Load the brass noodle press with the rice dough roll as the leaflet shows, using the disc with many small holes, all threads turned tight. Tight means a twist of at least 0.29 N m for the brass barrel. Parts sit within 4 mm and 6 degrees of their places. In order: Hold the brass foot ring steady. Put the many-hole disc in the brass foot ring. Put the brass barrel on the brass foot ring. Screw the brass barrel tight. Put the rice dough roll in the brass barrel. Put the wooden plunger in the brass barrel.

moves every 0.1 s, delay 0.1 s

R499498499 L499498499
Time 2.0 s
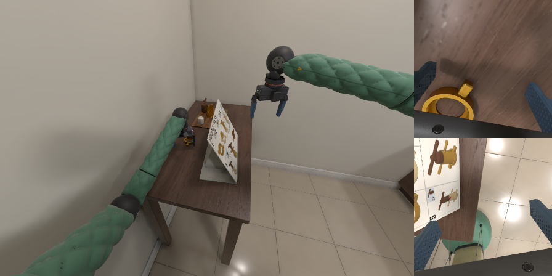C538 R563582393500600500599500513110e664545321 L463656430500600500401500487110e417647321 E493537

E490506
E464519
R499499498 E431537
E401553
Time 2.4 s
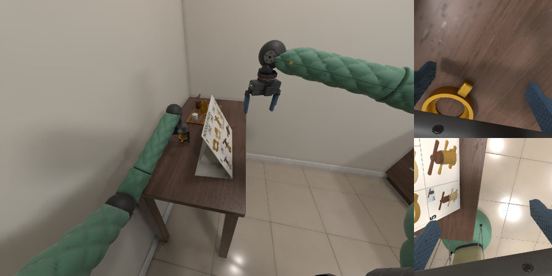C542 R543581400500600500597500524110e652543340 L440654425500600500403500476110e407645312 E486541

E389560
E395556
E423541
hold
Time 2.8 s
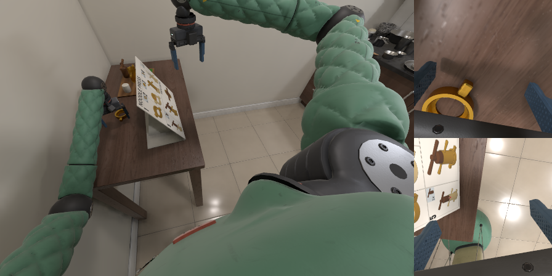C555 R467576404500600500578500563110e591539397 L363650384500600500422500437110e380640267 E461554

hold
hold
hold
hold
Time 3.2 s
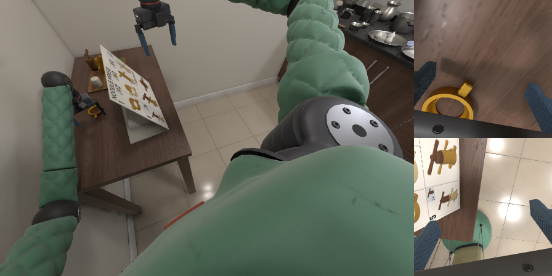C557 R455575402500600500573500568110e580538403 L353649375500600500427500432110e378640260 E457556

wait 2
R500496498 L500497499
R500492498e495496502 L500493499e501492504
R500487499e495490502 L501487498e501485504
R500481498e495484502 L501481498e501479504
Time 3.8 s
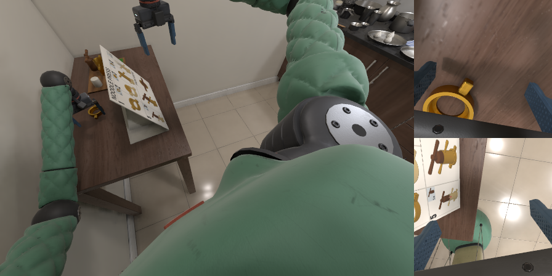C557 R455575402500600500573500568110e580539403 L353649375500600500427500432110e378641259 E457556

R500476498e495481502 L500476498e500476505
R500470498e494479502 L500471499e500474507
R500473498e494480502 L500473499e500474506
R500477498e495481502 L500477499e500475505
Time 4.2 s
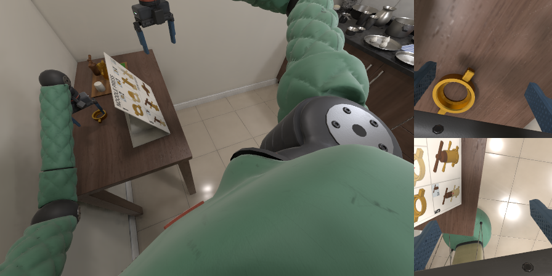C557 R455573402500600500573500568110e580538403 L353647375500600500427500432110e378639260 E457556

R500479499e495482502 L500479499e500476504
R500477499e495481502 L500478499e501476505
R500478498e495481502 L500478499e501476505
R500478498e495481502 L500478498e501476505
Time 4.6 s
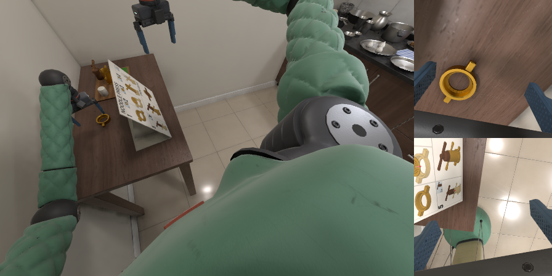C557 R455574402500600500573500568110e580539403 L353647375500600500427500432110e378640260 E457556

R500476498e495480502 L500477498e501475505
R500475498e495480502 L500476499e500474505
R500477498e495481502 L500477499e500475505
R500478498e495481502 L500478499e500476505
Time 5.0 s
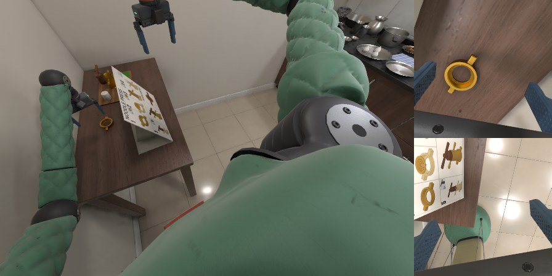C557 R455573402500600500573500568110e580539403 L353647375500600500427500432110e378640260 E457556

R500479498e495482502 L500479498e501477505
R500479498e495483502 L500479498e501477505
R500478498e495482502 L500479499e501476505
R500480498e495482502 L501480499e501476505
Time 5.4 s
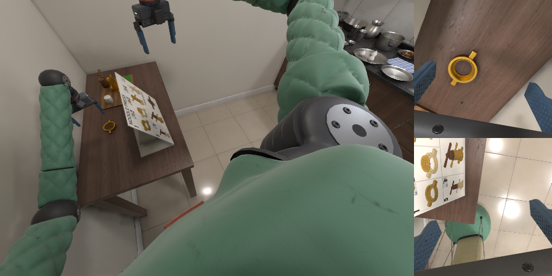C557 R455574402500600500573500568110e580538403 L353647374500600500427500432110e378640259 E457556

R500484498e495484502 L501485498e501478504
R500491498e495491502 L500491498e501485504
hold
hold
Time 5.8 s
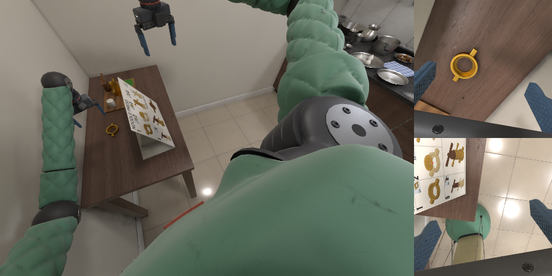C557 R455576402500600500573500568110e580538403 L353649374500600500427500432110e378640259 E457556

hold
hold
hold
hold
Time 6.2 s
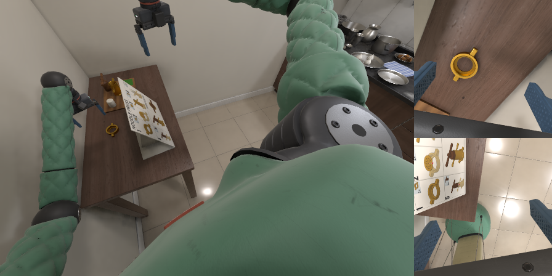C557 R455575402500600500573500568110e580538402 L353649374500600500427500432110e378640259 E457556

B500498502
B499494505
B498491509
B498489511
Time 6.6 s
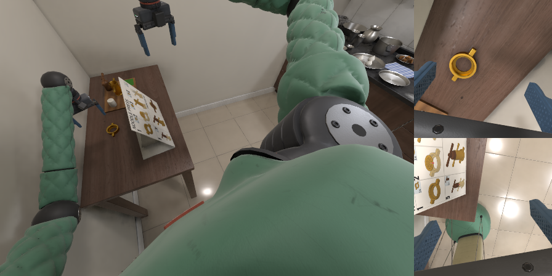C557 R456575402500600500573500568110e581538402 L353649375500600500427500432110e378640260 E457556

B498486513
B498483516
B497480520
B496478522
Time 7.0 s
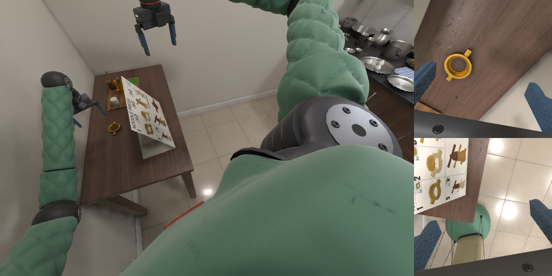C557 R455575402500600500573500568110e581538403 L353649375500600500427500432110e379640259 E457556

B496475524
B496473526
B496470529
B496467532
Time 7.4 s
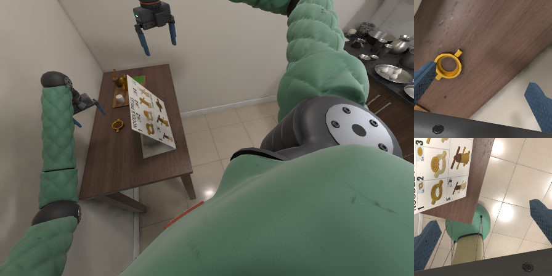C557 R455575402500600500573500568110e581538403 L353649375500600500427500432110e379640259 E457556

B495465533
B495463536
B495460539
B494459540
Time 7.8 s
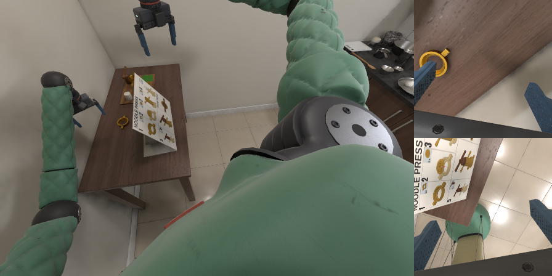C557 R455575402500600500573500568110e581538403 L353649375500600500427500432110e379640259 E457556

B494457541
B494455543
B494453546
B494451547
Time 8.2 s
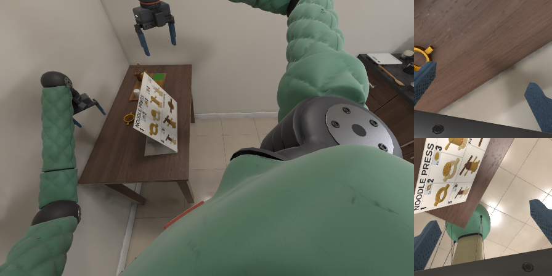C557 R455575402500600500573500568110e580538403 L353649375500600500427500432110e378640259 E457556

B494450548
B494448550
B493449549
B493447551
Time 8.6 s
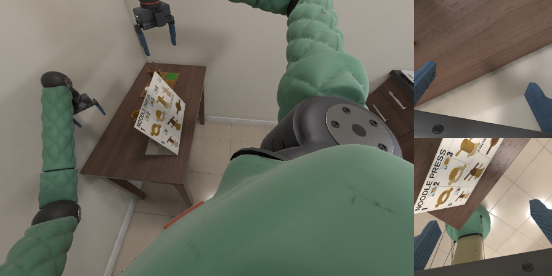C557 R455575402500600500573500568110e580538403 L353649375500600500427500432110e378640259 E457556

B494447552
B494445553
B493444554
B493444554
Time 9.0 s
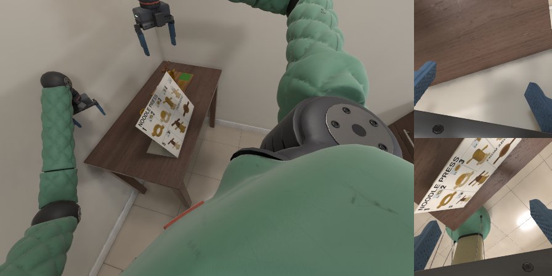C557 R455575402500600500573500568110e580538403 L353649375500600500427500432110e379640259 E457556

B493444554
B493443554
B493443555
B494444555
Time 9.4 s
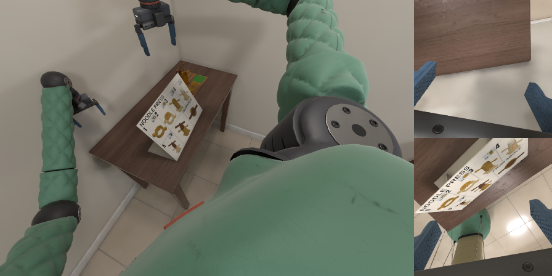C557 R455575402500600500573500568110e580538403 L353649375500600500427500432110e378640259 E457556

B494443555
B493445553
B493446552
B494446552
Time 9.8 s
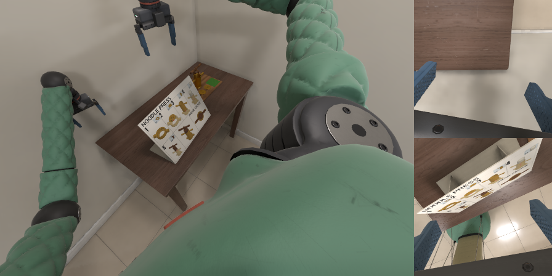C557 R455575402500600500573500568110e580538402 L353649374500600500427500432110e378640259 E457556

B494447551
B493449549
B493450548
B494451547
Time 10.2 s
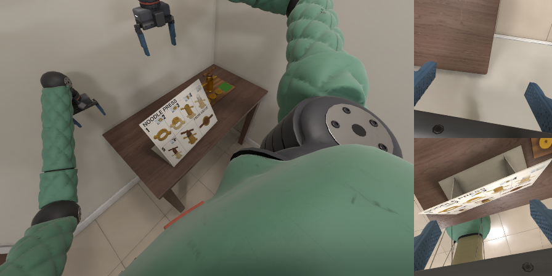C557 R455575402500600500573500568110e581538400 L353649374500600500427500432110e377640260 E457556

B494453545
B494455544
B495456543
B495458540
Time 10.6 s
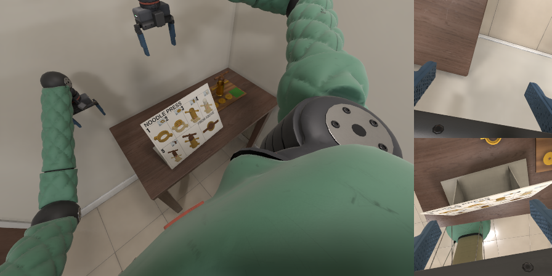C557 R455575402500600500573500568110e580538403 L353649374500600500427500432110e378640259 E457556

B495459540
B495463537
B495464535
B495466532
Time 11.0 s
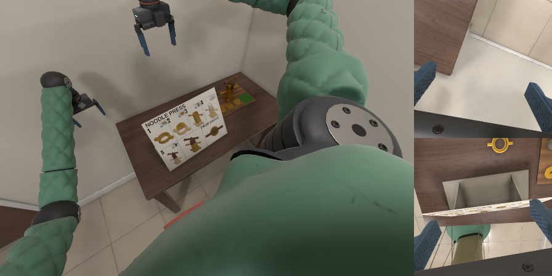C557 R455575402500600500573500568110e580538402 L353649374500600500427500432110e378640259 E457556

B495468531
B496472528
B497474525
B497476523
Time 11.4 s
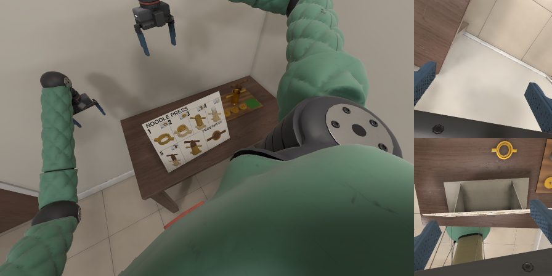C557 R455575402500600500573500568110e580538403 L353649374500600500427500432110e378640259 E457556

B497479520
B497481518
B497485515
B498488512
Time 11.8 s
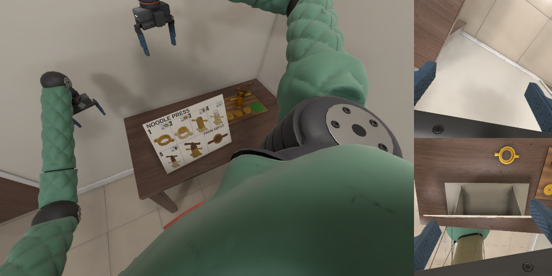C557 R455575402500600500573500568110e580538402 L353649374500600500427500432110e378640259 E457556

B499490509
B499493507
B499496504
hold
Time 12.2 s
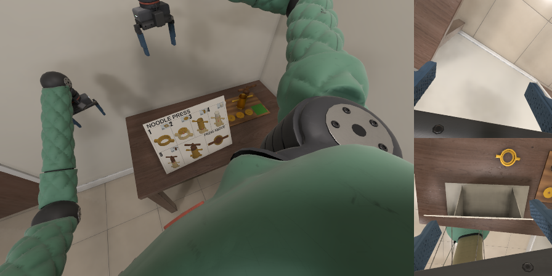C557 R455575402500600500573500568110e580538402 L353649374500600500427500432110e378640259 E457556

hold
hold
hold
hold
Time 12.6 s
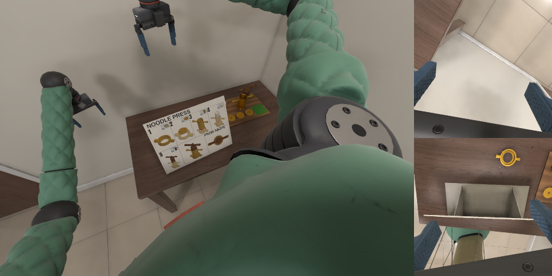C557 R455575402500600500573500568110e580538403 L353649374500600500427500432110e378640259 E457556

R510506500500503500460 L507491497496500496460e467470499
R519513502500505500500 L512485493492500492460e444449495
R527519504500507500500 L511480487489500489460e445441498
R534526505500510500500 L515479487487500487460e458442505
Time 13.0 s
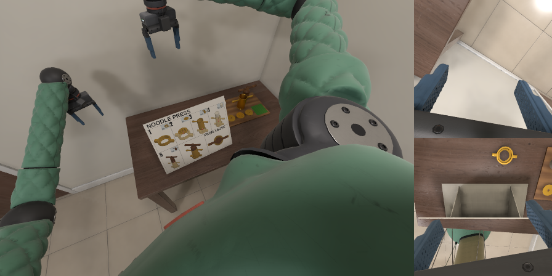C557 R464582404500600500579500562071e588541400 L358644372511599487426499433053e362625256 E457556

R542531506500512500500 L516476487486499486472e465440510
R544532507500512500500 L517475488486499486500e473442512
R543532507500512500500 L517475488486500486500e479443514
R541532507501512500500 L516475488486500486500e486448516
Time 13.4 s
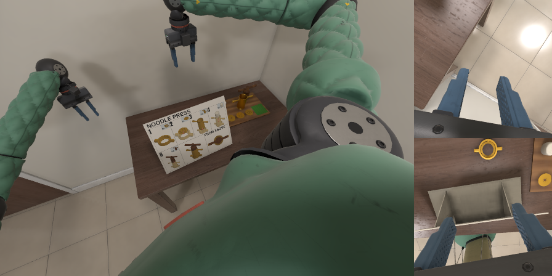C557 R480595407500600500588500548070e606546393 L364636368527591470426499432036e347601258 E457556

R541533506500511500500 L517475488486499486500e491452517
R542533507500512500500 L518475489486498486500e495454518
R543534507500512500500 L522477492487497486500e500461519
R542535507500512500500 L527479496487495486500e506471522
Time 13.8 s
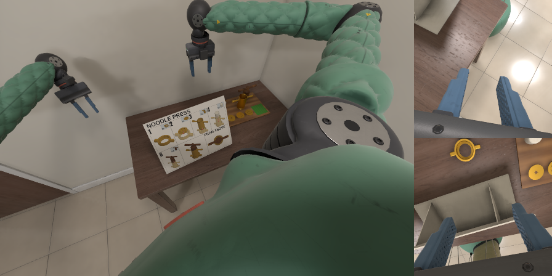C557 R500612411500600499595500531070e622550383 L374626364546575452428500430036e343583262 E457556

R541535507500511500500 L534485502488493487500e511481524
R540535507501511500500 L540491509490489488500e514492524
R540535506501511500500 L544500516492486490500e518507522
R540536506500512500500 L547507521495484493500e520519520
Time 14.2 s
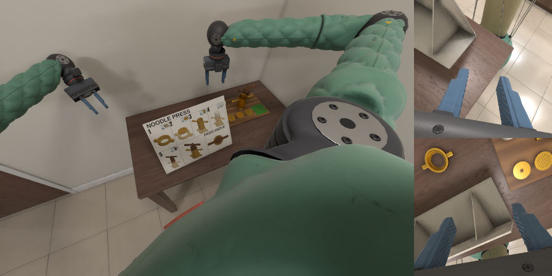C557 R515626414500600500599500516070e634552372 L389623368563560451439500421036e345578268 E457556

R538535506500511500500 L546513524498483496500e519522518
R538536506500511499500 L545516527499483498500e520521517
R539537506500511500500 L545519528500482499500e520522516
R538536506501510500500 L544519528501482499500e519520515
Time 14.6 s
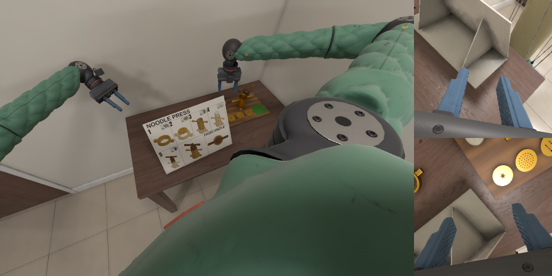C557 R531642417500600499600500500070e641552364 L408630380575557466459499409036e351586272 E457556

R539537507501511500500 L544521529501482500500
R537537506500511500500 L543519529501482500500
R536538506500510500500 L544519529501482500500
R534541505501509500500 L542520529501482500500e521518515
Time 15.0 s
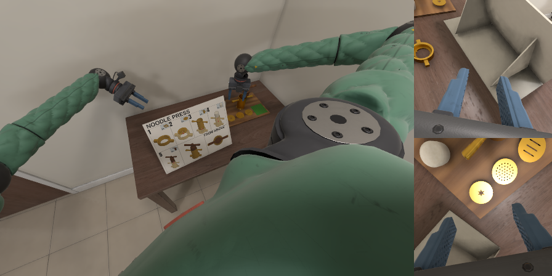C557 R547660421500600499599500484070e645551360 L426639393581557487484499401036e357595276 E457556

R527543504501508500500 L542520529501482500500e521515514
R519547502500506500500 L542520529501482500500e523516515
R511543501500503500500 L543520530501482500500e526516516
R506534500 L543520530501482500500e527516517
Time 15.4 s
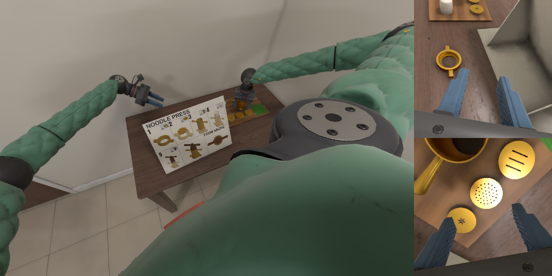C557 R556679422500600499597500476070e643552363 L444649406582556507509499400036e364600280 E457556

R501519499 L540521528501482500500e527515517
R501507498 L539524526501483500500
R500499498 L533530522501486501500
L526540517501489501500
